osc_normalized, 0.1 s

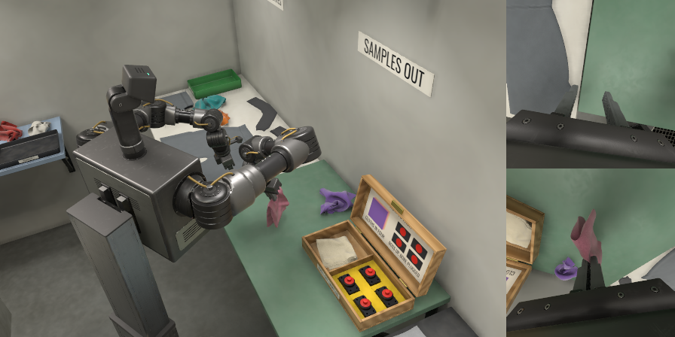R 521 -99 177, 36 -5 -93, -18 98 -12, 3. L 598 185 148, 25 0 -97, -55 -82 -14, 46. Base. Camera -523 -954 1376, 59 53 -61, 61 -79 -9

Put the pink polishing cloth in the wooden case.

[-0.033, -0.059, 0.023, -0.039, -0.013, 0.062, 0.99, 0.000, 0.000, 0.000, 0.000, 0.000, 0.000, 0.16, 0.000, 0.000, 0.000]
